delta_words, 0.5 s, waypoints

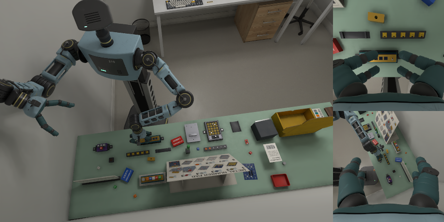R -475 655 310, 63 76 -16, -29 4 -96, 112, tips 19 -66 131, 19 66 131, -19 66 131, -19 -66 131. L -229 1125 356, 2 98 -20, -99 0 -11, 36, tips 19 26 111, 19 -26 110, -19 -26 110, -19 26 110. Base. Camera 2055, -6 89 45, 100 6 0

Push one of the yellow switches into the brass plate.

R right 0 L left 5 down 8 near 32 tipnear 5 cw 38 tipleft 1 close 1t500501500i500499500m500499500r500502501
